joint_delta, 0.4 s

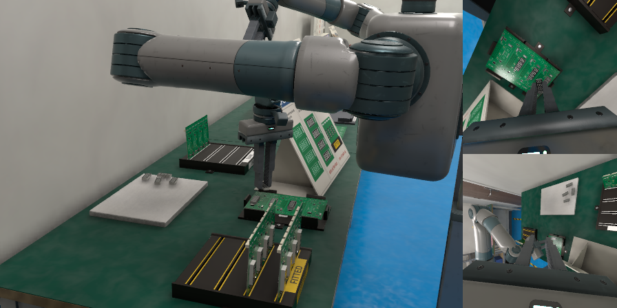R joints 104 64 -84 112 -47 70 48, 511 -200 367, -2 71 -71, 1 -71 -71, 30. L joints 93 9 -104 128 -101 76 85, 381 -42 79, 5 -6 -100, 58 81 -2, 15. Torso joints 666. Base. Camera -68 1005 516, 44 -85 -30, -89 -46 1

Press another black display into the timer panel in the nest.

R500499500500499499500500 L490391471604446494347485
